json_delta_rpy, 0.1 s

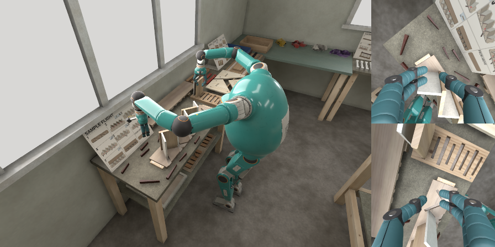R 470 -216 225, -1 -1 -100, -91 -41 2, 24, tips 0 -21 146, 12 20 147, -12 20 146. L 466 474 252, -1 1 -100, 80 -60 -1, 22, tips 0 20 145, 12 -19 146, -12 -19 146. Base. Camera -186 1093 1064, 39 -65 -65, -86 -51 -1

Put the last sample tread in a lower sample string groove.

{"right": {"position": {"x": 5.3, "y": -14.1, "z": -0.2}, "rotation": {"roll": 0.2, "pitch": -0.1, "yaw": -1.7}}, "left": {"grip": 0.18}}
